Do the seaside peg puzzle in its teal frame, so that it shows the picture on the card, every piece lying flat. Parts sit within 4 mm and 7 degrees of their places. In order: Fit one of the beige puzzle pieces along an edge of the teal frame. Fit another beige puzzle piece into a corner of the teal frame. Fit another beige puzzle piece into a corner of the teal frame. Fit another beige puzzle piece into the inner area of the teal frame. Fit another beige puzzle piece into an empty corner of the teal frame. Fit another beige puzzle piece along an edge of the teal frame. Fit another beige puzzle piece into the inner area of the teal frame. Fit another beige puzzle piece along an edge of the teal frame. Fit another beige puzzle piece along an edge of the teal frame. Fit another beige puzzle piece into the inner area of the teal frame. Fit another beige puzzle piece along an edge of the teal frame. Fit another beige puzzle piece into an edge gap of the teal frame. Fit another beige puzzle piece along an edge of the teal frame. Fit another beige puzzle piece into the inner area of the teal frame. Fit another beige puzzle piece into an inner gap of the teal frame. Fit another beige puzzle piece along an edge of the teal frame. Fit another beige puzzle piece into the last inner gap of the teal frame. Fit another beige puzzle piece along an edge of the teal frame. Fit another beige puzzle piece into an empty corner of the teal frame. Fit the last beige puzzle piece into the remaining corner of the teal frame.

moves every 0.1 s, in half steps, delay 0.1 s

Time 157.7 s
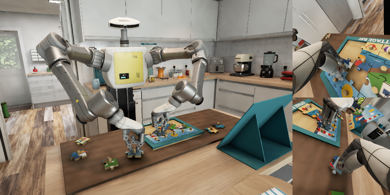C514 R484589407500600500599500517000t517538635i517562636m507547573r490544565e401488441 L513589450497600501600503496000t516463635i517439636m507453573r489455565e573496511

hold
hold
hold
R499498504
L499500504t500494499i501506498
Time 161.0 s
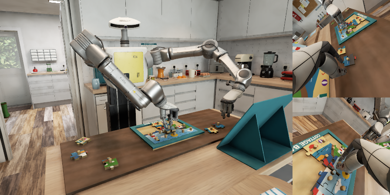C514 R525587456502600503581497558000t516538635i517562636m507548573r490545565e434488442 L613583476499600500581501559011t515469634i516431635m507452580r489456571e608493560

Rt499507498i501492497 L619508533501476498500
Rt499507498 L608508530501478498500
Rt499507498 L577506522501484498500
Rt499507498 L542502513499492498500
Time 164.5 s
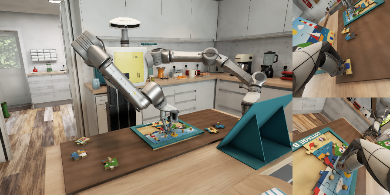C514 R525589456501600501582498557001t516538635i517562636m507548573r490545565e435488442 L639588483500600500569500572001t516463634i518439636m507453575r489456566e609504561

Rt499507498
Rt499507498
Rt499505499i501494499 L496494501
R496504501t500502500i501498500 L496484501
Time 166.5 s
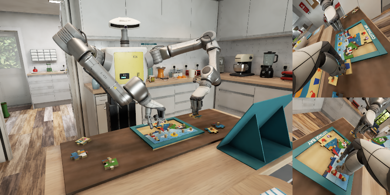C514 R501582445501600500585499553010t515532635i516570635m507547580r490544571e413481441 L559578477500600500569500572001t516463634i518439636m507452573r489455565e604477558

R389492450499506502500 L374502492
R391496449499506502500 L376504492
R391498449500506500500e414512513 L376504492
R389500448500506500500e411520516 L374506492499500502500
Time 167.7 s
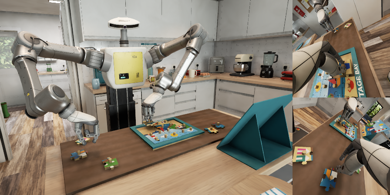C514 R432585412501600500592499540011t515532635i516570635m507547580r490544571e364488454 L500585472499600499569502572001t516463634i518439636m507452573r489455565e575474517

R457504483e491512504 L501510502
R485500494 L501504502
hold
hold
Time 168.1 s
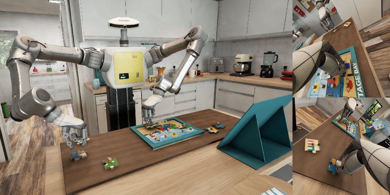C514 R426586409500600500592500539011t515532635i516570635m507547580r490544571e362489455 L500587472499600499569502572001t516463634i518439636m507452573r489455565e575476517

R501496502
hold
hold
L503498505
R503496505 L505500505
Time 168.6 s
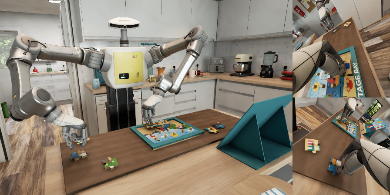C514 R426586409500600500592500539011t515532635i516570635m507547580r490544571e363489455 L500587472499600499569502572001t516463634i518439636m507452573r489455565e575476517

R505496505
hold
hold
hold
R499512502
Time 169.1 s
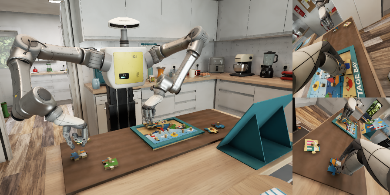C514 R426586409500600500592500539011t515532635i516570635m507547580r490544571e363489455 L501587473498600499569502572001t516463634i518439636m507452573r489455565e576476517

R501526502500502500500 L501500502498500499500
R501528504 L501502502
R501518504t500503500 L501504502
R499510502498500499500t501506500i500496501 L499506502
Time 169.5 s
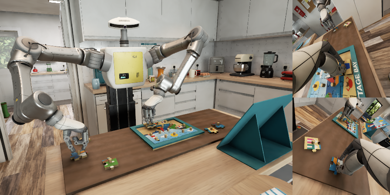C514 R426591409500600500592500539010t515532635i516570635m507547580r490544571e363492454 L501588472499600498569502572001t516463634i518439636m507452573r489455565e576477517

R501506502 L499508504
Rt501506500i501495500
Rt501505500i501494500
Rt501505500i501493500
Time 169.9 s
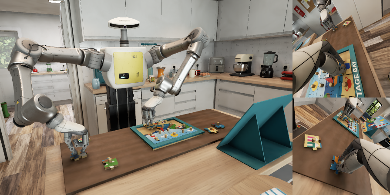C514 R426592409500600500592500539002t516538635i517566636m507547580r490544571e364493454 L501589473499600498569502572001t516463634i518439636m507452573r489455565e576478517

Rt500501500i500497500 L501500502
Rt501505498i501495498m500500499r500500499
Rt501506497i501495497m500500497r500500497
R499494502t501509498i501493498
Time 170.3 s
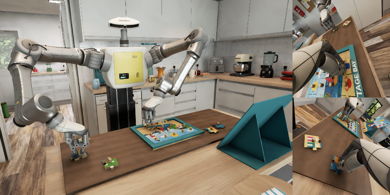C514 R426592409500600500592500539000t517539635i517564636m507547580r490544571e363493454 L501589472499600498569502572001t516463634i518439636m507452573r489455565e576478517

R499486504t501508498m500500496r500500497
R501478504t501507499m500500497r500500497
R501476504t501507498i501492498m500500497
R501482502t501507498m500500497r500501498
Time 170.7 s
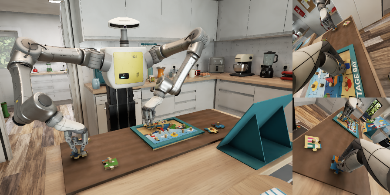C514 R426589410500600500592500539000t517540635i517564636m507547576r490544566e363491455 L501589472499600498569502572001t516463634i518439636m507452573r489455565e576478517

hold
hold
hold
R501486502 L501502504t501496499i500504499
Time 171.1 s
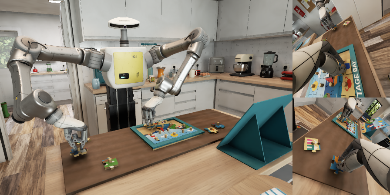C514 R426588409500600500592500539000t517540635i517564636m507547573r490545565e363491455 L501589472499600498569502572001t516463634i518439636m507452573r489455565e576478517

R503474505 L501508504t500499500i500501500
R512464511 L501508504t500501500i500499500
R525462521 L501504502
R554468537500502500500 L501498502t500501500i500499500
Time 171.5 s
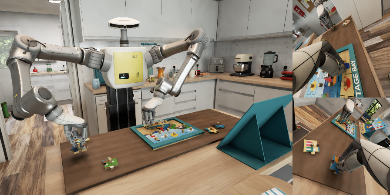C514 R428583411500600499592500539000t517540635i517564636m507547573r490545565e362487456 L501591473499600498569502572003t516464635i517438636m507452573r489455565e576480517

R581480554501504498500e523482490 L501492502t500501500i500499500
R599486565 L501490502t500504500i500497500
R602486568501504498500 L501490502t499506500i499493500m500500502r500501502
R602488570 L501486504t499504500r500501504
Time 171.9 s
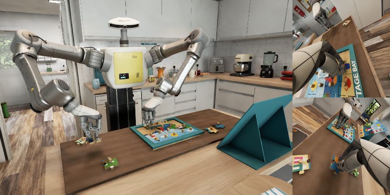C514 R445579421501600500593500537000t517540635i517564636m507547573r490545565e367483454 L501590473499600498569502572006t516466634i517436636m507452573r489455565e576479517

R602490570501504498500 L501480502t500501500m500500502r500501505
R600494569 L512474503500496500500m500500502
R602496570501504496500 L530470504500488500500m500500502r500500503
R602500570 L567476503500474500500i500500499m500500502e528472536
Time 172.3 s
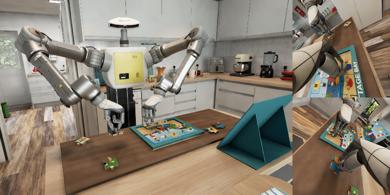C514 R467578435501600500594499534000t517540635i517564636m507547573r490545565e378481449 L502586473499600498567502574011t515469634i517430636m507452576r489456570e577474520

R602502570501504498500 L598484503500460500500m499500502e541476550
R602506568501504498500 L617488504500452500500m499500502e547482558
R602506568 L621490505502450501500m500500502e541482556
R598508567501504496500 L621492503500450500500e546492562
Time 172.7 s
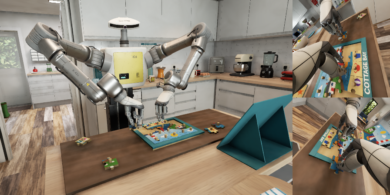C514 R488579449502600501595498532000t517540635i517564636m507547573r490545565e398479443 L523582473499600498543502590011t515468634i517431635m506452579r489456571e587469532

R591512563 L619494502501450498500e556512570
R565516546 L619496504501452498500e559528575
R538520529499502498500 L621500505501450498500e558536577
R515524512 L621504505501450498500e551548573
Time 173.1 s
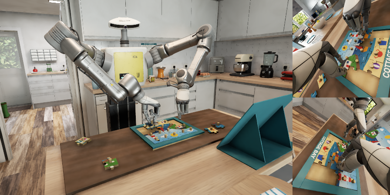C514 R505582460503600501595497530000t517540635i517564636m507547573r490545565e414480442 L549581473499600499508502600011t515468634i517430635m507453580r489456571e599473548

R503522505 L619506502502450499500e546554570
R498516499 L619508502501450498500e538554562
R496512499 L619510502501450498500e524534543
L617512502501452498500e511520521
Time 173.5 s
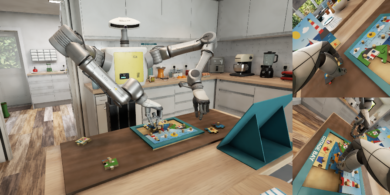C514 R507587461504600501596496529000t517540635i517564636m507547573r490545565e415484441 L575583473499600500472500596011t515468634i517430635m507453580r489456571e607482562

R498500501 L607510501501456498500e506512510
L578506502501466498500e502508501
L545504501501480498500e500506494
L519500499499490498500
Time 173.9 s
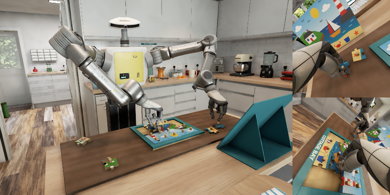C514 R507587461504600500596496529000t517540635i517564636m507547573r490545565e415484441 L595585474499600500446499584011t515468634i517430635m507452580r489456571e608484564

hold
hold
L496498501
hold
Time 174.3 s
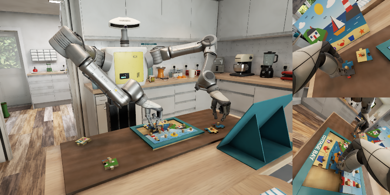C514 R507587461504600501596496529000t517540635i517564636m507547573r490545565e415484441 L597586473500600500444500583011t515468634i517430635m507452580r489456571e608484564

L498498501
hold
R496500501 L496498499
hold
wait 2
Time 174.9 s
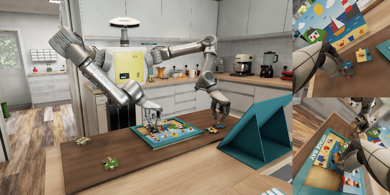C514 R506587461504600501596496529000t517540635i517564636m507547573r490545565e414484441 L596586473500600500444500583011t515468634i517430635m507452580r489456571e608484564

L498512501
R499500504501498502500 L498524501
R499504504 L498526501
R498504501500500500500 L499520502t501498500i500501500
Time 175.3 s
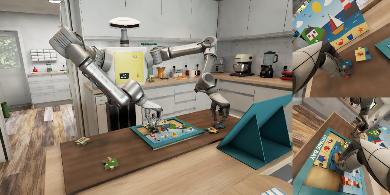C514 R507588461503600501595497530000t517540635i517564636m507547573r490545565e415484441 L596590473500600500444500583011t515468634i517430635m507452580r489456571e608487563

R496502501 L499512502501500498500t501494500i500504500
R496500501t500507498i501492497 L498506501
R498500501 Lt501495500i500504500
Lt501495500i500504500
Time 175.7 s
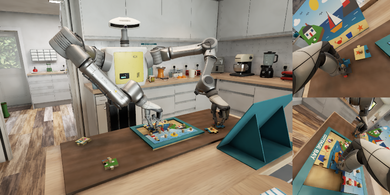C514 R506589461503600501595497530000t517540635i517563636m507547573r490545565e415485440 L596592473500600500444500583004t516463634i517434635m507452580r489456571e608489562

R501498502 L498498501t501495500i501504500
Lt500498500i500505500
R497498503 Lt500497499i500504499r500500499
R495500503 Lt500495498i500505498m500500497r500500497
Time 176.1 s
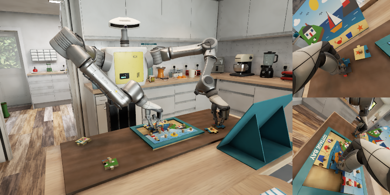C514 R507589461503600501595497530000t517540635i517563636m507547573r490545565e415485440 L596592473500600500444500583001t517461635i517436636m507452580r489456571e608489562

R496502501 L498494501t501492498i501507498
R498504499 L498488501t501492498m500500497r500500497
L498480501t501493498m500500497r500500497
L498476501m500500497r500500497e495482495
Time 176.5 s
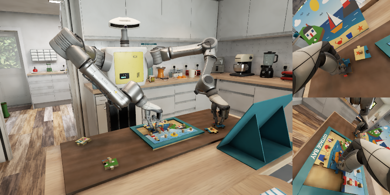C514 R506589461503600501595497530000t517540635i517563636m507547573r490545565e415486440 L596590473500600500444500583000t517460635i517436636m507452576r489456567e608488563

L499482502
Lm500500498r500499498
Rt500507498
hold
R499500502t500505499i501494499 L498496501
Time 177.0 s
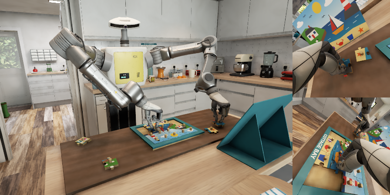C514 R506589461503600501595497530000t517540635i517563636m507547573r490545565e415486440 L596588473500600500444500583000t517460634i517437636m507452573r489455564e608486563

R499504504497500503500t500502500i500498500 L498486501
R499508504496500507500t500499500i500501500 L496474501500502500500
R499506504497500505500 L487464501500510500500
R499504504i500501499 L472462497500522500500
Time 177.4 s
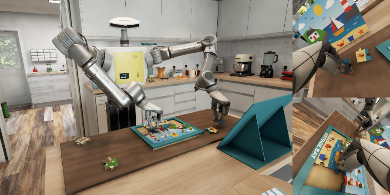C514 R507591462500600499595500530001t516538635i517564636m507547573r490545565e419484441 L595584473500600500447500585000t517460634i517437636m507452573r489455564e608483564

R498498501t500499500i500502500 L445472490501544502500
R498494501t499498500i499504500 L417482485501568502500e491484485
R498492499t499493499i499507500m500500502r500500502 L403488483499580502500e486478474
R498490501t499494499i499505500r500499504 L397488483499586502500
